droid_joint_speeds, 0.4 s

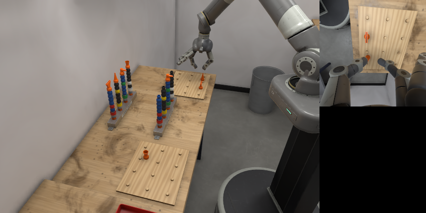R joints 60 46 -8 90 -2 51 -64, 326 -557 120, 4 -1 -100, 92 -39 5, 28, tips 0 -27 175, 30 123 159, 0 24 178, -30 125 157. Torso joints 804. Base. Camera 708 776 840, -8 -80 -60, -99 12 -2

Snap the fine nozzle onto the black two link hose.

[0.18, 0.23, 0.03, -0.17, 0.04, -0.07, -0.14, 0.82, 0.000, 0.000, 0.000, 0.000, 0.000, 0.000, 0.000, 0.000, 0.000, 0.000, 0.000, 0.000, 0.000, 0.000, 0.000, 0.000]
